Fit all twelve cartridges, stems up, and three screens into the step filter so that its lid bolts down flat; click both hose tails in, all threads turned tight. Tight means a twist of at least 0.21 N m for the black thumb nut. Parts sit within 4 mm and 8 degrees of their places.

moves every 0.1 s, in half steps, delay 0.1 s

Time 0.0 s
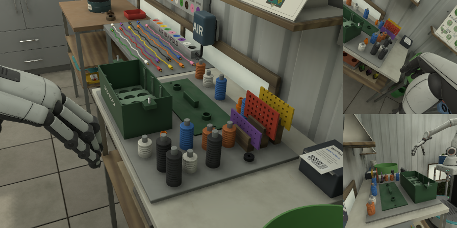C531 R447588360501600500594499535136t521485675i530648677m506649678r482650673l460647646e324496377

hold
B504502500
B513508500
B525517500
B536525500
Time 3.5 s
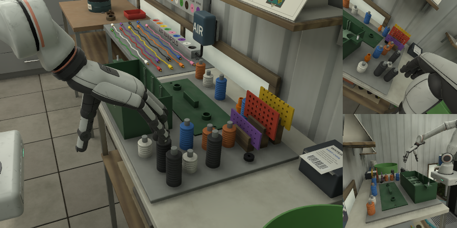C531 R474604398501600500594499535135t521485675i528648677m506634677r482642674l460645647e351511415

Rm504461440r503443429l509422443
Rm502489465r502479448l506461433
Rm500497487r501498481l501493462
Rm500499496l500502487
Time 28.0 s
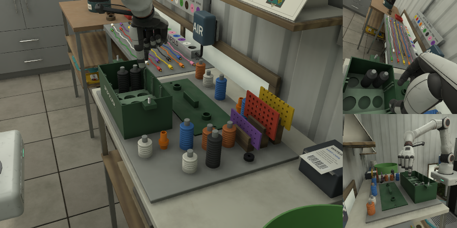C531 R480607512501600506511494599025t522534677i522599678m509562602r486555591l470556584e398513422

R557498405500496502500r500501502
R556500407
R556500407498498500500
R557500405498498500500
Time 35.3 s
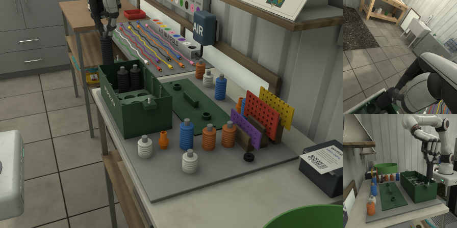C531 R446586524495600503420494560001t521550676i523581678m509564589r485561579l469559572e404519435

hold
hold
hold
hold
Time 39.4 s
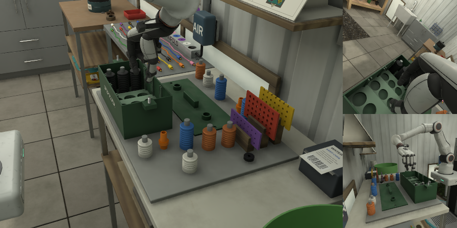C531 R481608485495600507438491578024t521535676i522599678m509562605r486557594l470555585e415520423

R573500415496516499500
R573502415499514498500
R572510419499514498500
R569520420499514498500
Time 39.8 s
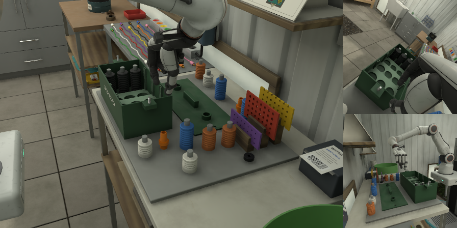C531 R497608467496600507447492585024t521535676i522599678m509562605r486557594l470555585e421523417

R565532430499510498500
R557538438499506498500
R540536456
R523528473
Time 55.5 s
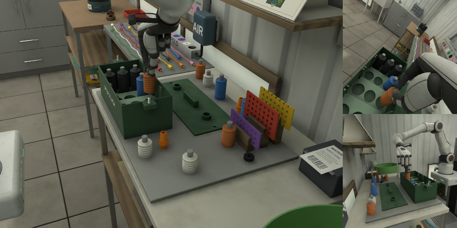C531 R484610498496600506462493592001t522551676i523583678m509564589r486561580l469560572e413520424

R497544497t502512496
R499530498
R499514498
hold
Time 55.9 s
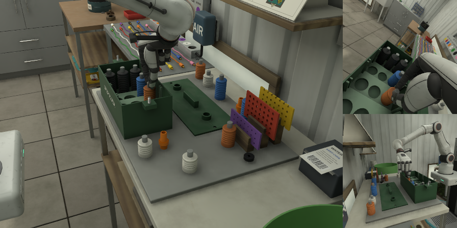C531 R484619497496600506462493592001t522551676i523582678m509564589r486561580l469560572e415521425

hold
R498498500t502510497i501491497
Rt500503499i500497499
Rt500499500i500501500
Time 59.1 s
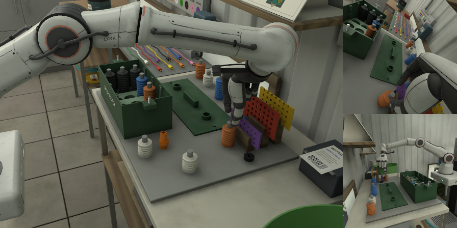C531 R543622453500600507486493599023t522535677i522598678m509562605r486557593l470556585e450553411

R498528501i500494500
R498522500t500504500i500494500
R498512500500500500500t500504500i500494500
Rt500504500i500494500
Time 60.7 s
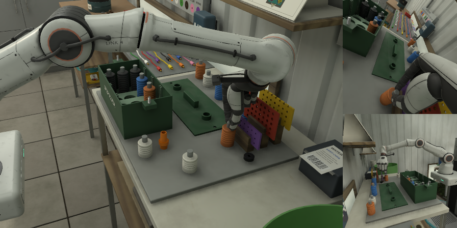C531 R543628453500600507486493599002t521548676i523579678m509562599r486557587l470556579e451554411

R492466500m500500496r500501496l500501497
R478450507m500500496r500501496l500501497
R459440515m500500496r500501496l500501497
R440434526m500500496l500501497
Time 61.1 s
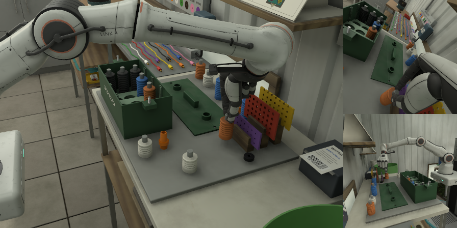C531 R540621454500600507486493599002t521548676i523579678m509563594r486558583l469558575e448550411

R427434535m500501496r499502498
R424434547
R427434552
R429436554r500502499l500501499
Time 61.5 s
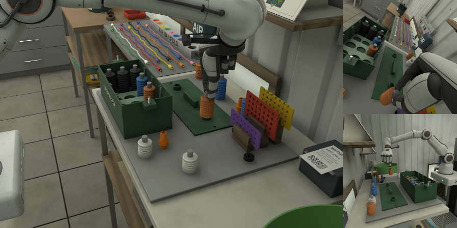C531 R526607463501600507486493599002t521548676i523579678m509564590r486560580l469559573e435533413

R427436554
R423442553
R417454552
R412468548
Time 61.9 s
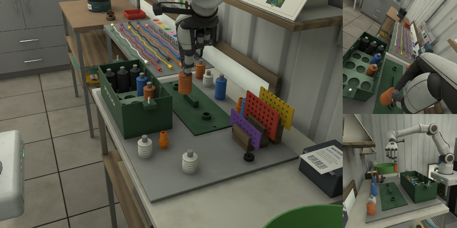C531 R509594475501600507486493599003t521548676i523579678m509564590r486561579l468560572e420522416

R406480545
R404490544
R403498544
R407506541
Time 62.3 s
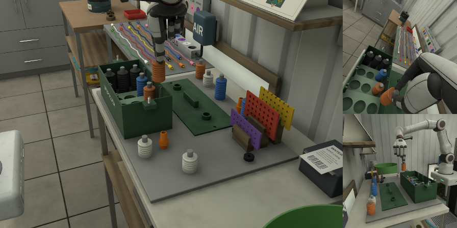C531 R489591485500600507486493599002t521548676i523579678m509564590r486561579l468560572e404514416

R419512536
R442514525
R461512517
R482506508
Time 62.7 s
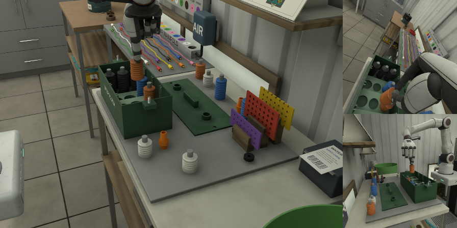C531 R474594493500600507486494599002t521548676i523579678m509564590r486561579l468560572e392511415

hold
hold
hold
R499498498
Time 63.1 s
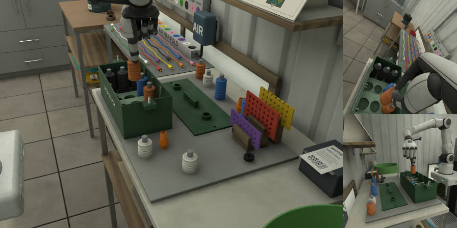C531 R472594494500600507486493599002t521548676i523579678m509564590r486561579l468560572e391510415

R499508498498500500500
R500526498494500499500
R500552500492500498500
R500574500
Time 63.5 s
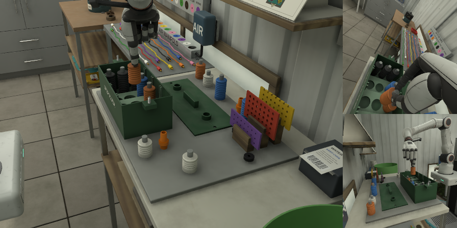C531 R473598493500600504486496599002t521548676i523579678m509564590r486561579l468560572e391511415

R499582498498500500500
R499570498
R497552497
R497538497
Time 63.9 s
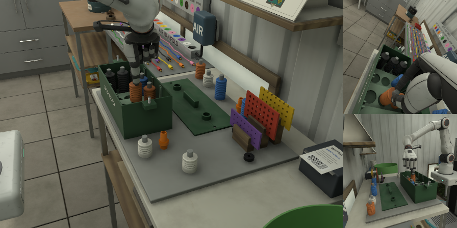C531 R473615493500600502486498599002t521548676i523579678m509564590r486561579l468560572e396512418

R499520498
hold
hold
hold
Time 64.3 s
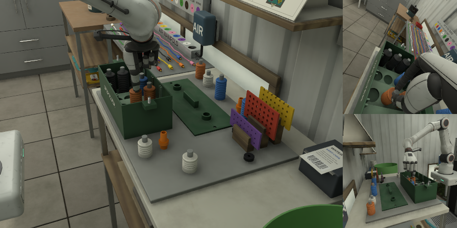C531 R473619493500600502486498599002t521548676i523579678m509564590r486561579l468560572e398513419

R499500498t502506498i501494498
Rt499500500i500499500
R500498498t500499500i500501500
Rt500499500i500502500
R499494498t501498500i500502500
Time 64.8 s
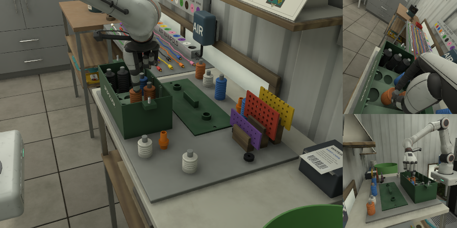C531 R473619493500600502486498599005t521546676i523580678m509564590r486561579l468560572e398513419

R499488496t500498500i499503500
R499474498t500492500i498511500m500498504r500497504l501498504
R500462500t500488500i498516500m500496506r500496505
R508458502500504500500t500491500m500499510r500497509l501497508
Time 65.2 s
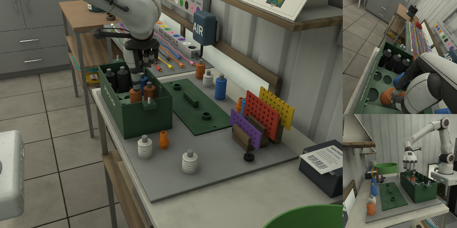C531 R473617493501600502487498599010t521542676i522585678m509563591r486560580l469559573e397512418

R521462507500510500500t500497500m500500507r500499507l500499505
R541474516502520500500r500500506
R558484523502530500500m500500503r500500503l501500502
R567492527504536499500m500500503r500500503l501500502
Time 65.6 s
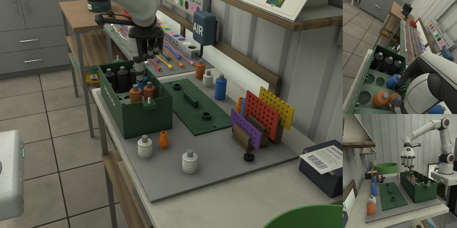C531 R478609495501600503494497600024t521534676i521598678m509561600r486557590l469557580e397512418

R569494528505538497500m500500503r500500503l501500502
R566496527505538497500m500500503l500500502
R566498527505540497500m500501503
R562500526503540497500l500499502
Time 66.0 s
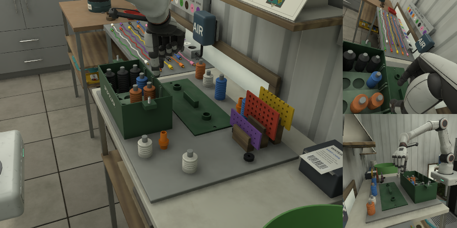C531 R493608501501600505522495597024t521535676i521599678m509560603r486557594l469556583e402514421

R562502524503538495500l501499501
R562504526504538493500
R560506525503538495500
R562506526503538495500
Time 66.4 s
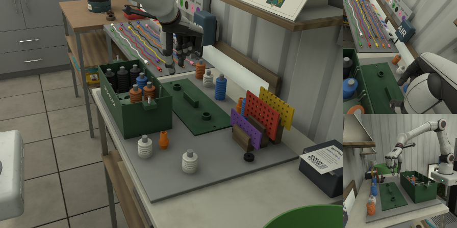C531 R507609507503600506549493587024t521535676i521598678m509561605r486557594l470555584e406517425

R564508526504540493500
R564510526502540492500
R565508529501540494500
R570508532504538493500
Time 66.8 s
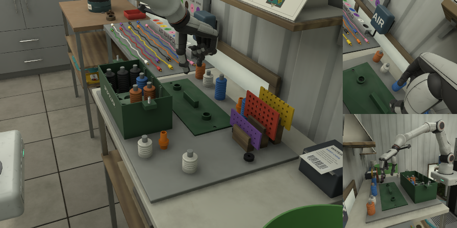C531 R521611513506600506572491569024t521535676i521598678m509561605r486557594l470555584e412521430

R575512531502538492500
R575516531501536494500
R573518530501530494500
R554520522500518494500
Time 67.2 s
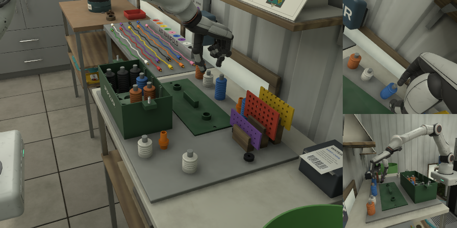C531 R537614520509599506588489546024t521535676i521598678m509561605r486557594l470555584e421530439

R536518513
R517510504
hold
hold
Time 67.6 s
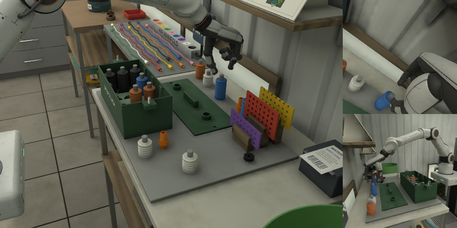C531 R546618524511599504591488539024t521535676i521598678m509561605r486557594l470555584e427538445

hold
hold
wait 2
R501498496
hold
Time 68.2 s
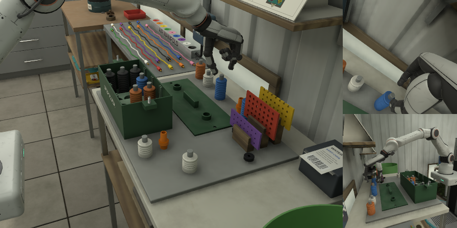C531 R546618524512599504591487539024t521535676i521598678m509561605r486557594l470555584e427537445

hold
hold
R496510499502502500500t500502500i500496500
R494522499t500505500i500493500
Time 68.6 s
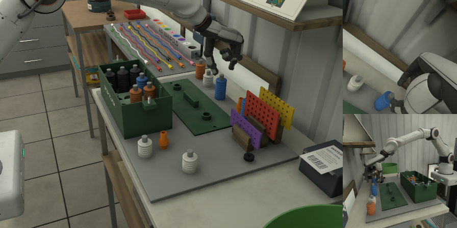C531 R546618524512599505591487539024t521535676i521598678m509561605r486557594l470555584e427537444

R497526497502502500500
R499520498t500504500i500493499
R499510498t500504500i501493499
R499504498i501494500
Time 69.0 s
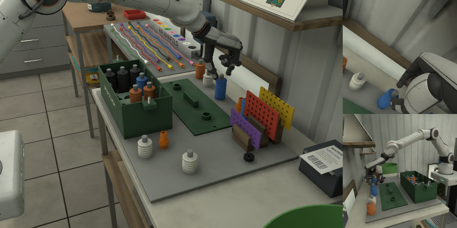C531 R546624524512599506592487538014t521540676i522590678m509561605r486557594l470555584e427538445

Rt500504500i500496500
Rt500504500i500496500
Rt500504500i500495500
Rt500504500
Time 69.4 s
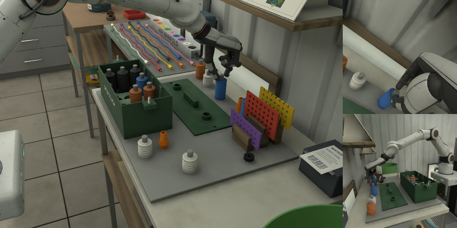C531 R546624524512599506592487538006t522545677i522584678m509562605r486557594l470555584e428538445

Rt500504500i501495500
Rt500505500i500499500
Rt500503499i501496499r500500499
Rt500507498i501492497m500500497r500500497l500500498
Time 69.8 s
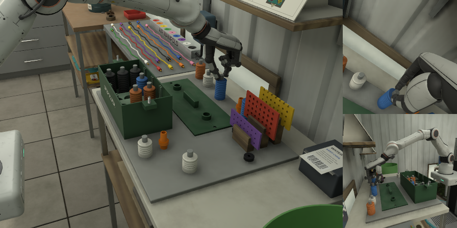C531 R546624524512599506592487538002t522548677i523582679m509562605r486557594l470555584e428538445

Rt501511496i502487495m500499495r500500496l501500496
Rr500500496l501501496
R499494498t501512496i502488496m500500495r500500496l501501496
R497482497m500500495r500500496l501501496
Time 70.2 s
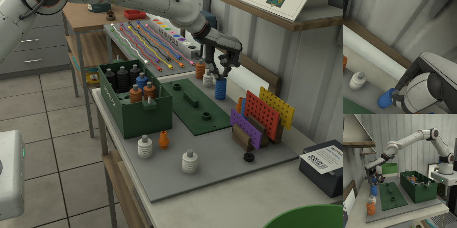C531 R546624524512599505592487538001t522548676i523579678m509561601r486557589l470556580e428538445

R493466496r500501496
R477454494500502498500m500500496r500501496l500501497
R455448491500506500500m500500496r499501496l500501497
R433446487500512500500
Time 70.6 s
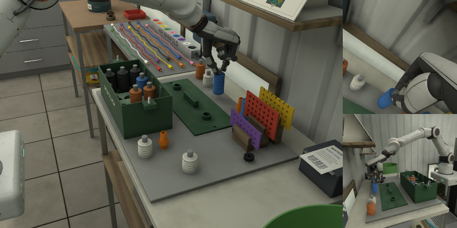C531 R542617523513599506592486536001t522549676i523580678m509562595r486558584l470557576e425535444

R416442483500514500500m500501496r499501497l500501497
R405444483500516500500
R405444483498516501500m500501497r500502498l500501498
R405444483497518503500m500502498
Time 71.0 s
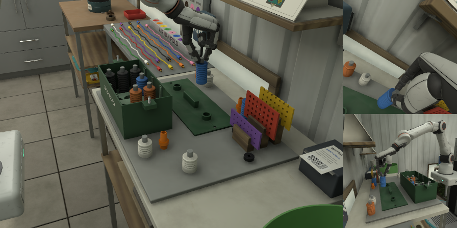C531 R524606520514599505595485526001t522549676i523580678m510563591r486559581l469559573e411523438

R407446483497518503500
R405448483498518501500r499502499
R403448482498518501500
R402452482498518501500
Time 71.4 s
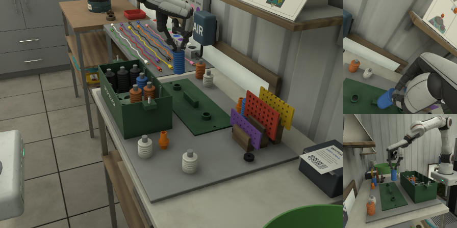C531 R504594517515599503598485513002t522549676i523580678m510564589r485561580l469559572e396515431

R402460482497518503500
R398472481499516504500
R396482480499514504500
R402498480497512503500
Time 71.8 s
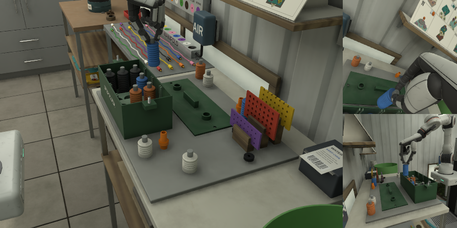C531 R483587513515599502599485501002t522549676i523580678m510565589r485561580l469559572e385511423

R412510482497508503500
R434516486497504503500
R459514490
R481510493
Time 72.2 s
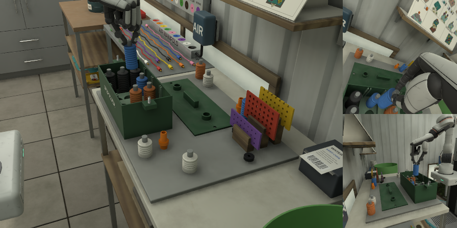C531 R466589510515599500599485496002t522549676i523580678m510565589r485561580l469559572e378509416

R495502497500500502500
hold
hold
R500514498501500504500
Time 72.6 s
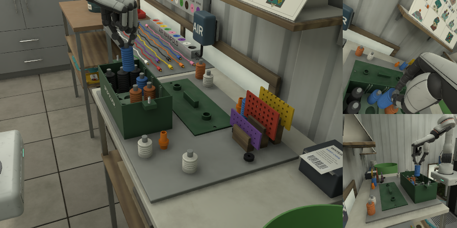C531 R465590510514599500599486496002t522549676i523580678m510565589r485561580l469559572e378509416

R500532498
R501556496501500504500
R499570496501500504500
R499578496
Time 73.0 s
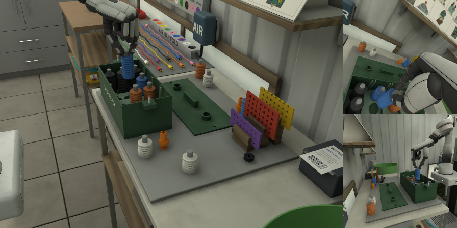C531 R465599510511599500599489496002t522549676i523580678m510565589r485561580l469559572e379509417

R501578496
R501566496
R499550498
R499532498
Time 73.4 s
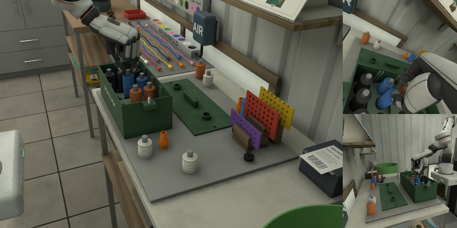C531 R465615510510599500599490496002t522549676i523580678m510565589r485561580l469559572e381510423

R499522496
R501510496
R500502498
hold
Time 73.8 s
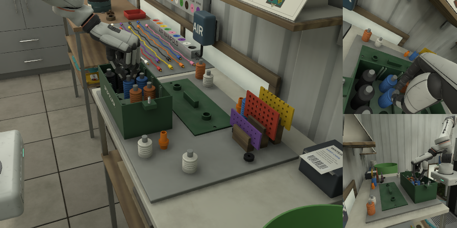C531 R465620510511599501599489496002t522549676i523580678m510565589r485561580l469559572e382511425

hold
Rt500506498i501494498
Rt500501500i500499500
Rt500499500i500501500
R499500498t500499500i500502500
R499496498t500498500i500502500
R499490498t500497500i499503500
R499476498t500492500i499511500m500497504r500497504l501498505
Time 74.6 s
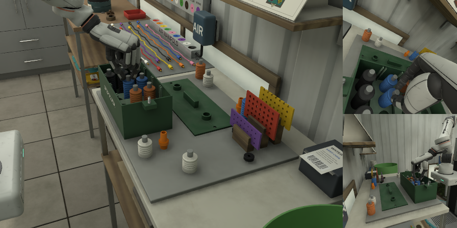C531 R464620510510599500599490496006t522546676i523582678m510565589r485561580l469559572e382511425

R500464498t500488500i499515500m500499505r501496505l500498504
R509458496500498500500t500491500m499498510r500498508l501498508
R522460493498496500500t499496500m499500507r500499505l501499504
R545468486496492501500m500500504
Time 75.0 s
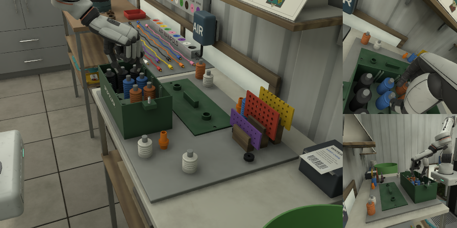C531 R465613510511599501599489496023t522535676i522596678m509562595r486557585l469557577e381510422

R566476481494486500500m500500503r500500503l500500502
R586486476491480502500m500500503r500500503
R595492476492478500500m500500503r500500503l500500502
R601496476490476500500m500500503r500500503l501500502
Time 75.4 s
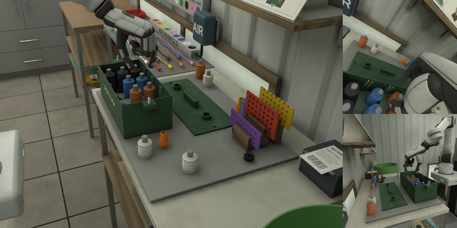C531 R478608506510599496599491507024t521535676i522598678m509562601r486557590l469556581e384510422

R597500477490476498500m500500503r500500503l501500502
R598502477491474496500m500500503l501500502
R597504477491474496500l500499502
R597506475489474495500
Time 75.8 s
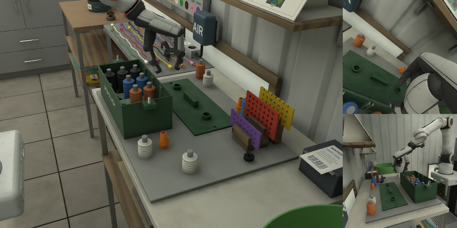C531 R500608501511599490596492526024t521535676i522598678m509561604r486557594l470556584e393513426

R599508475489472493500
R597510475491474494500l501500500
R597512475491474494500
R595512474491474494500
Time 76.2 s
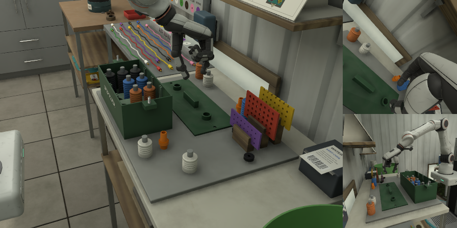C531 R522610496515597484589494546024t521535676i522598678m509561605r486557594l469555585e405517429

R595512474492476492500
R597510475494478492500
R597512477494480492500
R588516479496484493500
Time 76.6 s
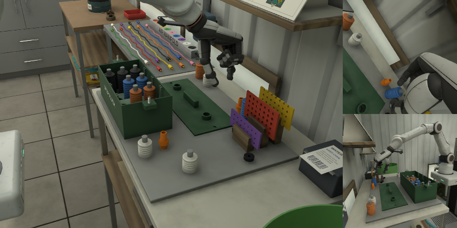C531 R544613490522595480579495562024t521535676i522598678m509561605r486557594l470555585e418525431

R575520481497488495500
R553520484499492496500
R532518489
R514510495
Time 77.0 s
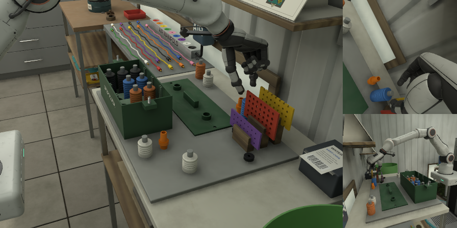C531 R561617486526594479572496569024t521535676i522598678m509561605r486557594l470555585e430534432

hold
hold
hold
hold
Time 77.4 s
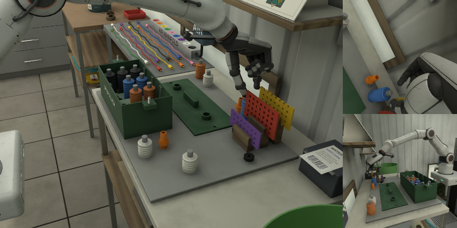C531 R563618486527594479572494569024t521535676i522598678m509561605r486557594l470555585e432535432

hold
R498498500
hold
R498498500
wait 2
R498510500502500499500t500504500i499495500
R496522499
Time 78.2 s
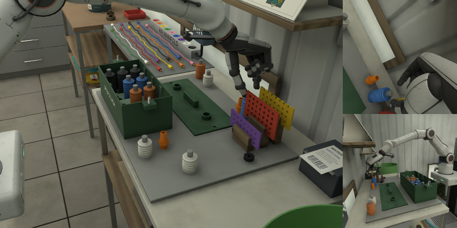C531 R563619486528594480572494569024t521535676i522598678m509561605r486557594l470555585e432535432

R499526498t501504500i500495500
R499520498500500498500t500503500i500494500
R499512498t500503500i500494500
Rt500503500i501494500
